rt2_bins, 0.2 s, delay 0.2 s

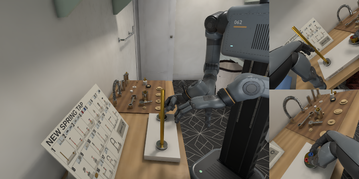R 461 -204 71, 79 -5 -61, -31 -90 -32, 5, tips 17 28 124, 24 56 126, 6 44 75, -13 40 67. L 540 46 185, 19 -18 -97, -68 69 -26, 96, tips 17 13 122, 29 -106 123, 6 -107 125, -18 -107 121. Base. Camera 983 374 570, -46 -78 -42, -85 53 -6

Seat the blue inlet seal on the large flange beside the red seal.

0 128 128 128 128 128 128 255 128 129 128 128 127 128 128 128 127 128 128 127 128 128 128 128 128 128 0 128 128 128 128 128 128 128 128 128 128 128 128 128 128 128
